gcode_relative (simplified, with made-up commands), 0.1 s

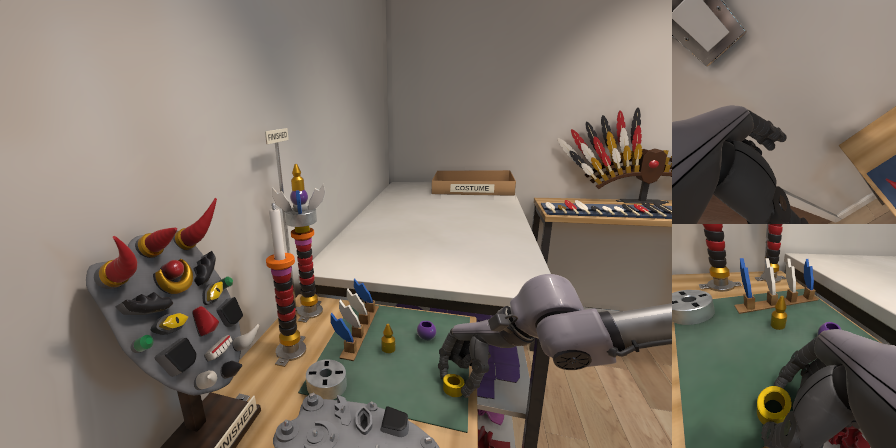R 314 -303 19, 27 32 -91, 66 -74 -7, 22, tips 15 19 124, 22 68 126, 5 44 74, -11 40 66, -27 37 60. L 592 425 282, 0 0 -100, -100 0 0, 96, tips 15 12 123, 26 -105 124, 5 -106 125, -16 -106 122, -40 -102 103. Base. Camera 307 264 500, 35 -89 -30, -94 -34 -6

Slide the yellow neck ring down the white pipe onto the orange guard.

T1 G91 G1 X0.0 Y0.0 Z0.0 A0.0 B0.0 C0.0 S5.7
T1 M100 (thumb) 0.0 1.1 0.0
T1 M100 (index) -0.1 -2.5 0.1
